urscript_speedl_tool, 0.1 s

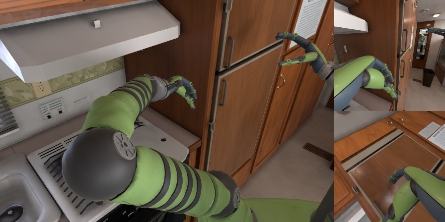R 404 320 839, -98 -6 21, 21 -40 89, 118, tips 15 -28 141, 23 110 144, 6 110 144. L 90 482 751, 59 78 19, -10 31 -95, 27, tips 15 -21 147, 23 -62 144, 6 -63 144. Camera 783, 0 57 82, 100 0 0

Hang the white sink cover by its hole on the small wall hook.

speedl(in_tool([0.000, 0.000, 0.000, 0.00, 0.00, 0.00]), a=5) # right
rq_move(0) # right
set_thumb([0.000, 0.000, 0.000]) # right
set_index([0.000, 0.000, 0.000]) # right
set_middle([0.000, 0.000, 0.000]) # right
speedl(in_tool([0.000, 0.000, 0.000, 0.00, 0.00, 0.00]), a=5) # left
rq_move(198) # left
set_thumb([0.000, 0.000, 0.000]) # left
set_index([0.000, 0.000, 0.000]) # left
set_middle([0.000, 0.000, 0.000]) # left
